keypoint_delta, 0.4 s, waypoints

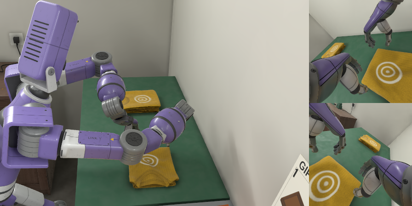R 87 897 1240, -5 100 -8, -30 6 95, 46, tips 15 17 124, 21 77 125, 4 77 126, -13 78 122. L -65 895 1224, 3 99 -12, -47 -9 -88, 46, tips 15 -16 125, 21 -77 126, 4 -77 126, -13 -78 122. Base. Camera 985, 2 50 87, 100 -4 0

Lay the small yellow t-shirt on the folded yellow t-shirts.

R495523524499492479494502486t500499500i500501500m500501500r500500500 L506524517531496485495501507t500500500i500499500m500499500r500499500 B500500500
